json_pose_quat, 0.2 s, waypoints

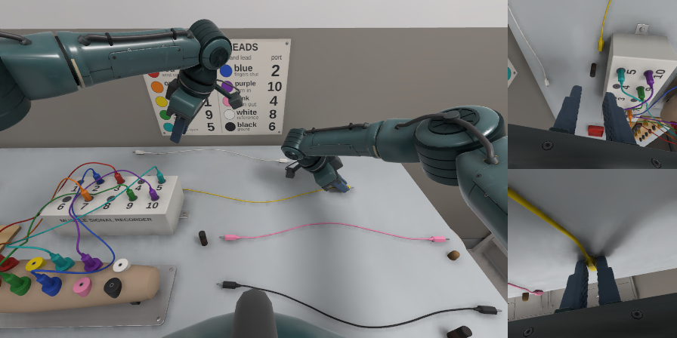R 563 -252 16, 1 -72 -69, 100 2 -1, 13. L 558 172 195, 7 46 -89, -99 16 1, 28. Base. Head 0 42. Camera 113 0 485, 74 0 -67, 0 -100 0
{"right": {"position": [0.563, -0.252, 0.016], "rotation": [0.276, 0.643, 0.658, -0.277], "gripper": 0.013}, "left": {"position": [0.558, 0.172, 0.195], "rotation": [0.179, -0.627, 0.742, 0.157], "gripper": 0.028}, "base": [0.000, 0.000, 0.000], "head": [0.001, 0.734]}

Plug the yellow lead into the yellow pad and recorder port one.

{"right": {"position": [0.563, -0.252, 0.021], "rotation": [0.275, 0.643, 0.659, -0.277], "gripper": 0.000}}
